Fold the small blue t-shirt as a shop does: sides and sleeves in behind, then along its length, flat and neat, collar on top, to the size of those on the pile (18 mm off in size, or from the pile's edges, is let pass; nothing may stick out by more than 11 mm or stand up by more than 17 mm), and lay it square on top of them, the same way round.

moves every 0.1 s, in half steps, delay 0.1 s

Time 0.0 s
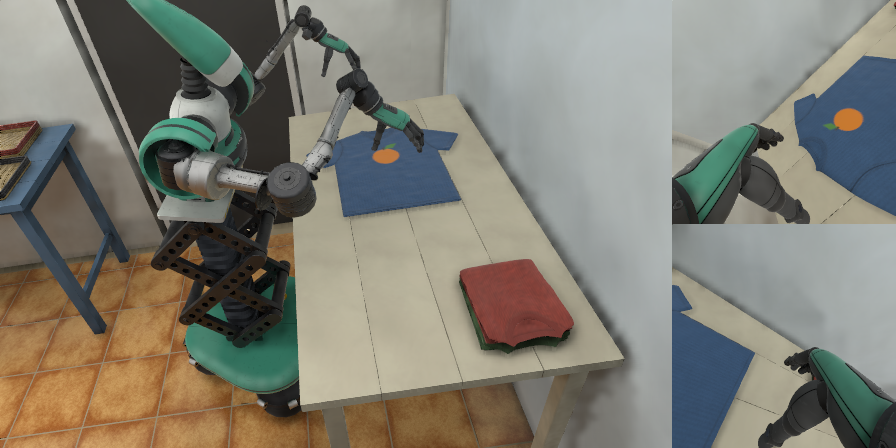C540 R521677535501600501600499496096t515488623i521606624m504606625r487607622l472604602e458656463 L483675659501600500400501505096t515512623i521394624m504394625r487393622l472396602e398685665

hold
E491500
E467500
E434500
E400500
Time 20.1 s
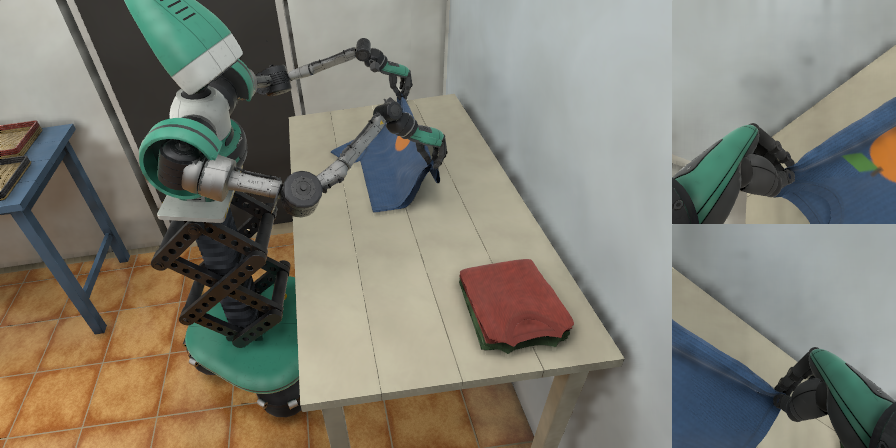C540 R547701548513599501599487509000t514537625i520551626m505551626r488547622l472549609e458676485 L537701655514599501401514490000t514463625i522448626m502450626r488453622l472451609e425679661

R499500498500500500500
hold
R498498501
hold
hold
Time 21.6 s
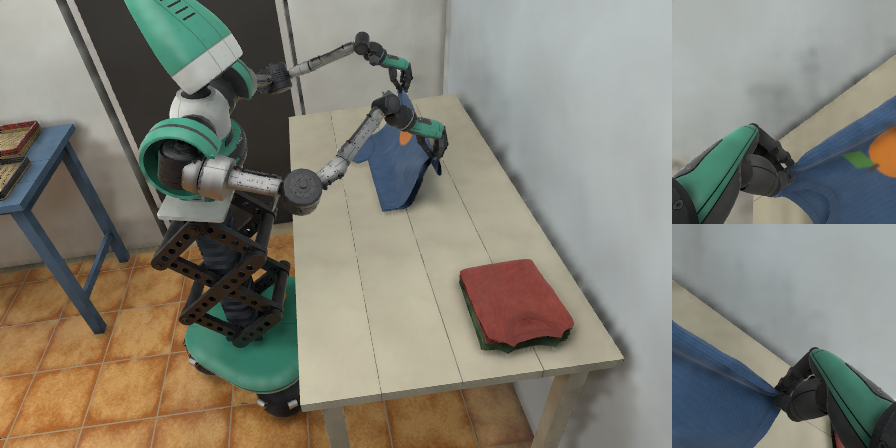C540 R548693547517598502598483509000t514537625i520551626m505551626r488547622l472549609e459673484 L538693655517598502402517490000t514463625i522448626m502450626r488453622l472451609e426677662

R505452494500500494500 L505452494500500494500
R506452492500500494500 L506452494500500494500
R508452491500500494500 L508452491500500494500
R508452491502500493500 L508454491500500494500
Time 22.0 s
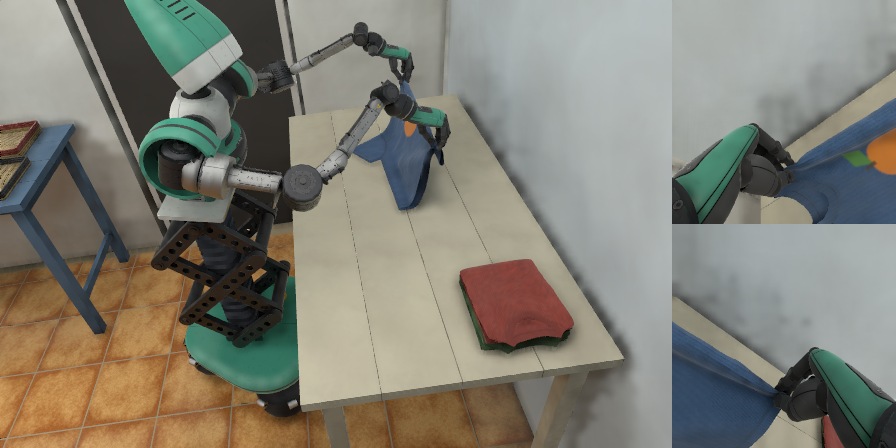C540 R549684546521598502597479509000t514537625i520551626m505551626r488547622l472549609e460670483 L539683653522598502403522491000t514463625i522448626m502450626r488453622l472451609e428675661

R508454491502500493500 L507454489500500494500
R507454489500500494500 L507454489502500493500
R509456489500500494500 L509454489502500493500
R509456489500500494500 L510456491500500494500
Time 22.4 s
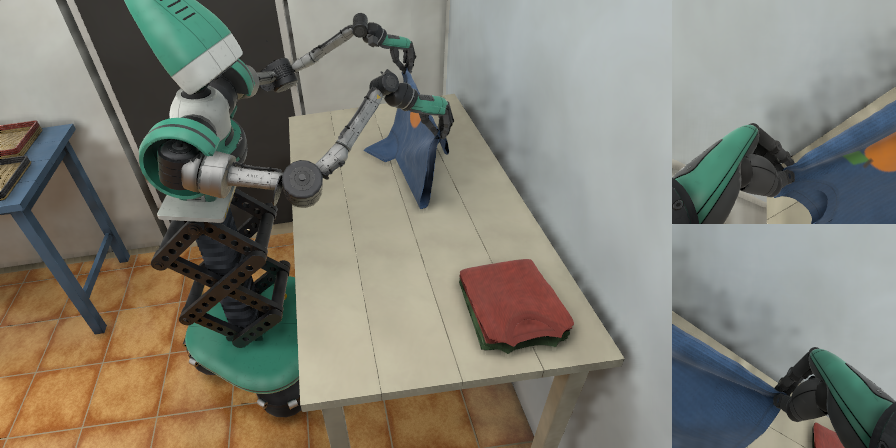C540 R551673544526596503596473509000t514537625i520551626m505551626r488547622l472549609e461665483 L541673651527596503404527491000t514463625i522448626m502450626r488453622l472451609e432673660

R509456489500500492500 L509456489500500494500
R510456486500500492500e503478491 L511456488500500492500
R510456486502500493500 L510454486501500491500
R512454484502500493500 L512454484502500493500
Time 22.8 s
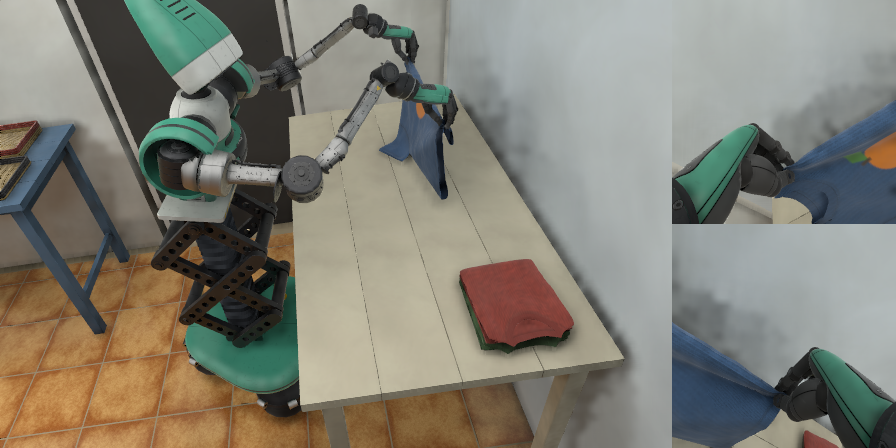C540 R554665542531595503595469509000t514537625i520551626m505551626r488547622l472549609e462662482 L543665649531595503405531491000t514463625i522448626m502449626r488453622l472451609e435672658

R512454484502500493500 L513454481500500494500
R513456481500500494500 L513456481500500494500
R514456479500500492500 L514456479500500492500
R516456478500500492500 L514458479501500491500
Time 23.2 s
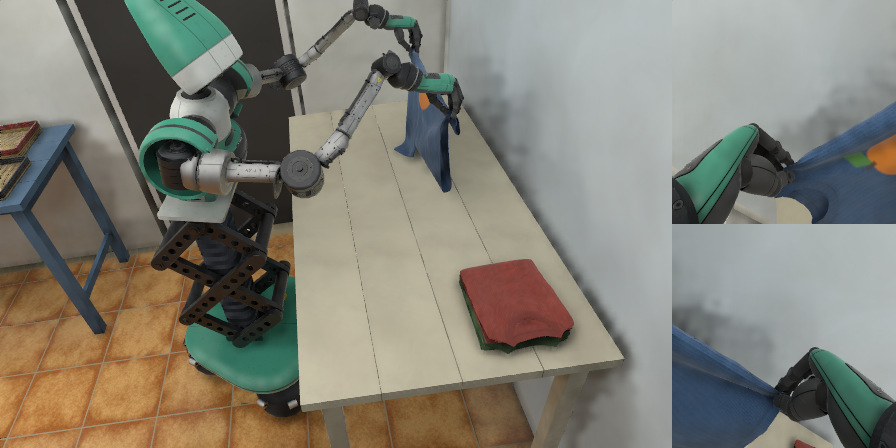C540 R556656538535594504593465509000t514537625i520551626m505551626r488547622l472549609e462658481 L546655645535593503407535491000t514463625i522448626m502449626r488453622l472451609e440670655

R518460478502500493500 L516460478502500493500
R518462478502500493500 L518462478502500493500
R517466476500500494500 L519464475500500494500
R517470476500500492500 L519470475500500492500
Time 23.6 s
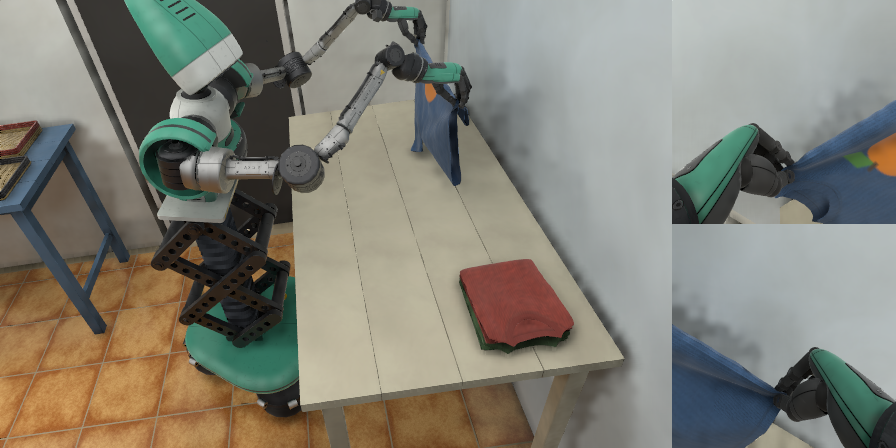C540 R561646533541591504591459509000t514537625i520551626m505551626r488547622l472549609e462654480 L550646640541591504409541491000t514463625i522448626m502449626r488453622l472451609e446666651

R519472475500500492500 L520472477501500491500
R522478476501500491500 L520478477501500491500
R522480476501500491500 L522480476500500492500
R524484476501500491500 L524484476500500492500
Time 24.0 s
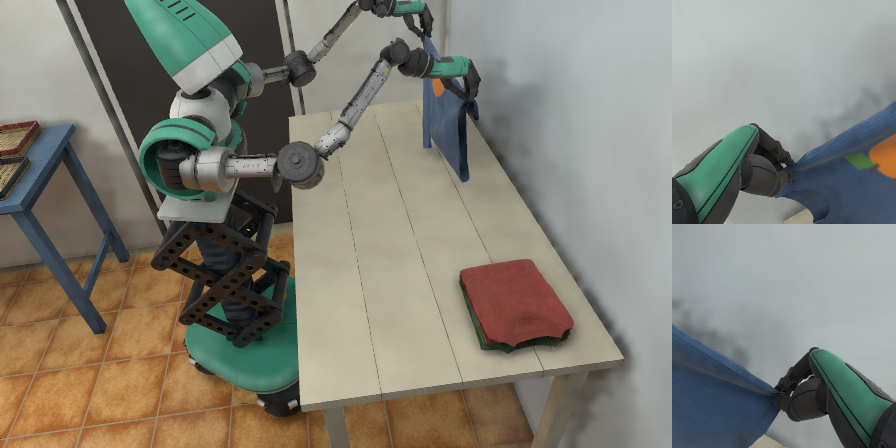C540 R565641529545589504589455509000t514537625i520551626m505551626r488547622l472549609e462652480 L554641636545589505411545492000t514463625i522448626m502449626r488453622l472451609e449665648

R528484475501500491500 L526484475501500491500
R530486474501500491500 L528486475501500491500
R530486474500500492500 L530486476501500491500
R530490476500500492500 L532490475501500491500
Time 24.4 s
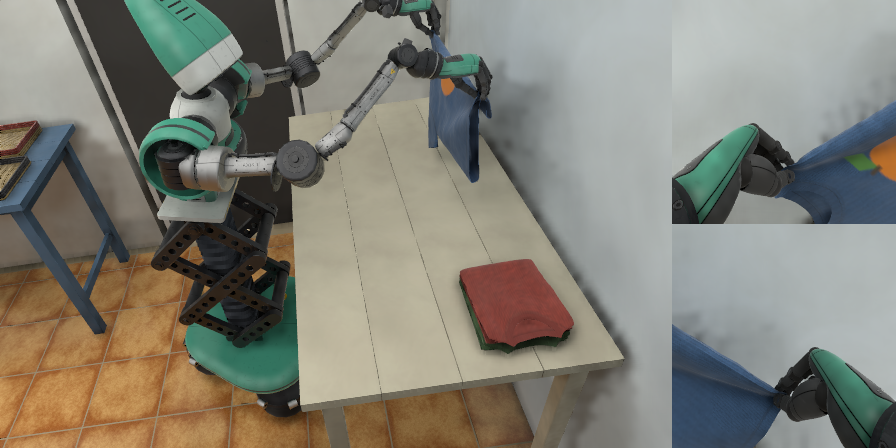C540 R571638524550586505586450509000t514537625i520551626m505551626r488547622l472549609e462650479 L560638631550586505414550492000t514463625i522448626m502449626r488453622l472451609e453664644

R528492476500500492500 L530492476501500491500e514490483
R527494479502502493500 L527492479500500494500
R523492480502502493500 L524494482500500494500
R520496483 L520496483
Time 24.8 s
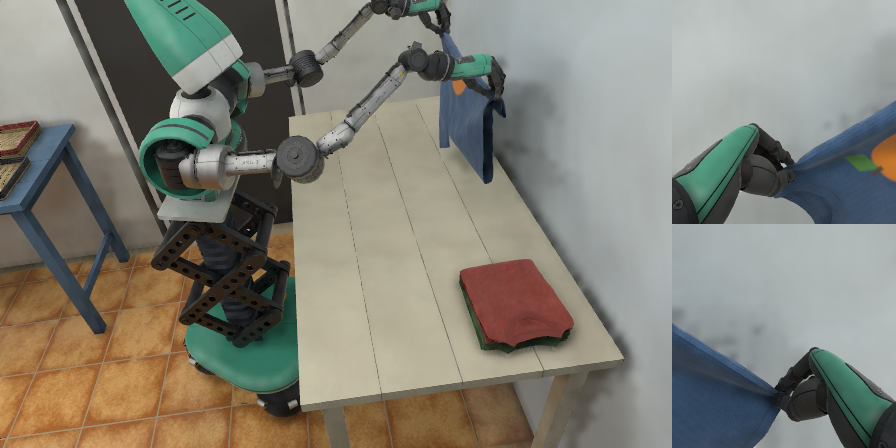C540 R577637519554584505583445508000t514537625i520551626m505551626r488547622l472549609e463648481 L567636626554584505417555492000t514463625i522448626m502449626r488453622l472451609e456662640

R517498486499500496500 L517498486501500496500
R512498492499500496500 L512498490
R506498494 L506500494
L502498499499498498500
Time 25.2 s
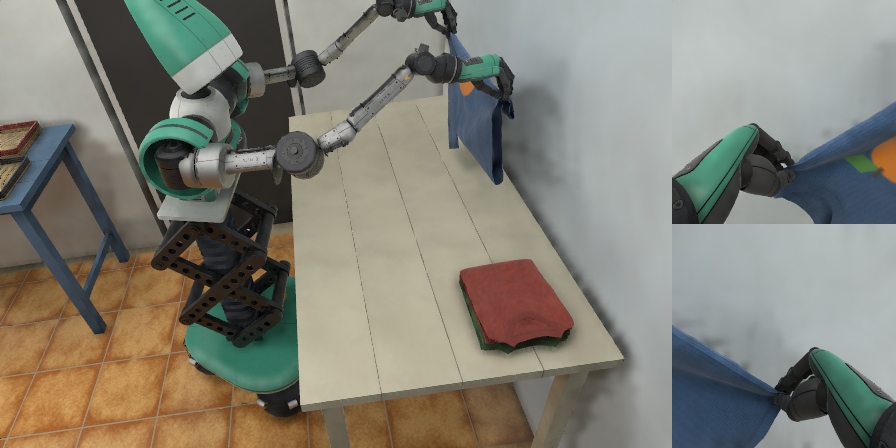C540 R581636516557582505582443508000t514537625i520551626m505551626r488547622l472549609e463647482 L571636623557582505418557492000t514463625i522448626m502449626r488453622l472451609e458661637

hold
hold
R500500500
hold
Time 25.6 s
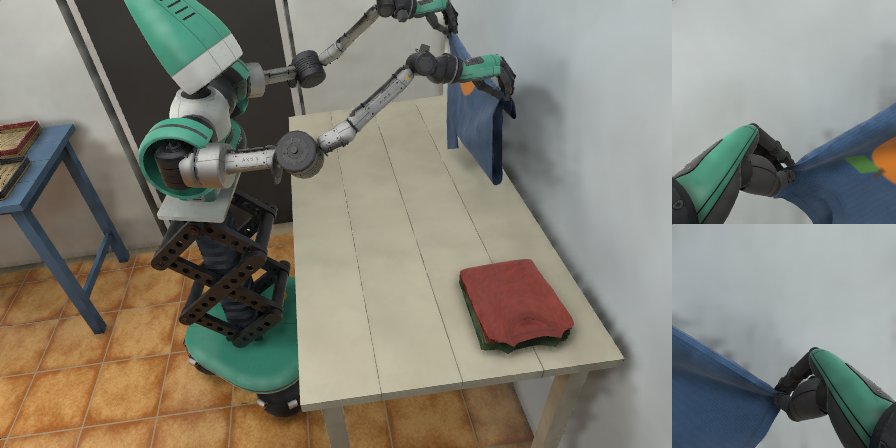C540 R581636516557582505582443508000t514537625i520551626m505551626r488547622l472549609e463647482 L571636623557582506419557492000t514463625i522448626m502449627r488453622l472451609e458661636

hold
hold
hold
R498498501 L498498501
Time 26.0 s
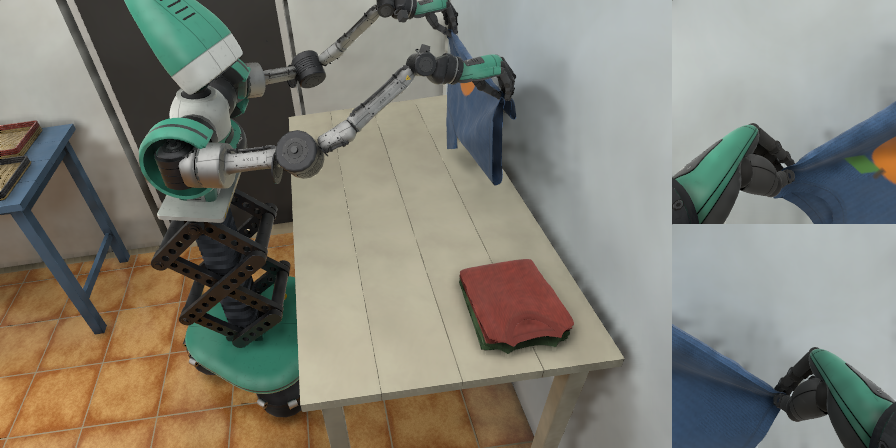C540 R581636516557582505582443508000t514537625i520551626m505551626r488547622l472549609e463646482 L571636623557582506419557492000t514463625i522448626m502449627r488453622l472451609e458661636

hold
R497498499
R497498499 L497498499
hold
hold
